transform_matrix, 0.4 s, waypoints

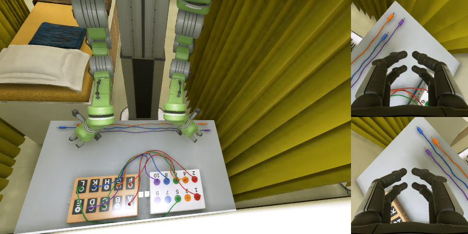R 469 -261 134, -6 -50 -86, -78 56 -27, 9, tips 18 -13 147, 18 12 147, -18 12 146, -18 -13 147. L 466 239 142, -3 50 -86, 80 53 28, 9, tips 18 12 147, 18 -12 147, -18 -13 147, -18 13 147. Base. Camera 795 4 851, -51 19 -84, 10 98 16
right matrix: -0.619 -0.783 -0.057 0.469 -0.660 0.558 -0.502 -0.261 0.425 -0.273 -0.863 0.134; gripper: 0.009; thumb: 0.018 -0.013 0.147; index: 0.018 0.012 0.147; middle: -0.018 0.012 0.146; ring: -0.018 -0.013 0.147
left matrix: -0.599 0.800 -0.032 0.466 0.681 0.531 0.505 0.239 0.421 0.280 -0.863 0.142; gripper: 0.009; thumb: 0.018 0.012 0.147; index: 0.018 -0.012 0.147; middle: -0.018 -0.013 0.147; ring: -0.018 0.013 0.147
base: 0.000 0.000 0.000

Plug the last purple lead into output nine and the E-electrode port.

right matrix: -0.307 -0.947 -0.095 0.415 -0.634 0.278 -0.722 -0.279 0.710 -0.162 -0.686 0.121; ring: -0.018 -0.012 0.147
left matrix: -0.283 0.957 -0.057 0.416 0.643 0.233 0.729 0.288 0.712 0.170 -0.682 0.126; index: 0.018 -0.013 0.147; middle: -0.018 -0.012 0.147; ring: -0.018 0.013 0.146
